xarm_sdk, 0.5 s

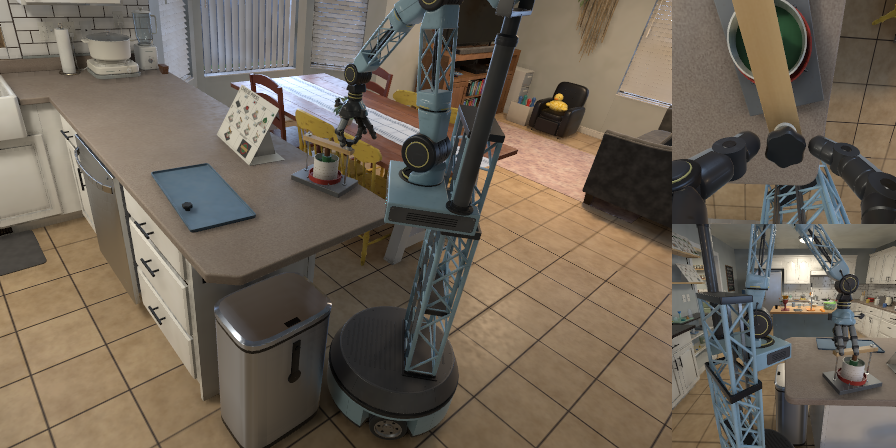R 350 -272 240, 1 -1 -100, -66 -75 0, 46, tips 0 -35 176, 30 119 162, 0 34 178, -30 118 162. Base. Camera 248 1515 923, 6 -85 -52, -99 -13 10
arm.set_servo_cartesian([350.2, -272.4, 240.3, 179.8, -0.8, -41.6])
arm.set_gripper_position(256)
arm.move_thumb(0.0, -35.1, 175.7)
arm.move_index(30.3, 119.3, 161.7)
arm.move_middle(0.0, 34.1, 177.6)
arm.move_ring(-30.3, 118.1, 162.5)
base.move(0.0, 0.0, 0.0)

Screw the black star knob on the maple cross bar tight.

arm.set_servo_cartesian([351.1, -272.5, 240.2, 179.7, -0.4, 5.0])
arm.set_gripper_position(259)
arm.move_thumb(0.0, -35.3, 175.6)
arm.move_index(30.3, 124.0, 157.7)
arm.move_ring(-30.3, 124.0, 157.6)
base.move(0.1, -0.1, 0.0)
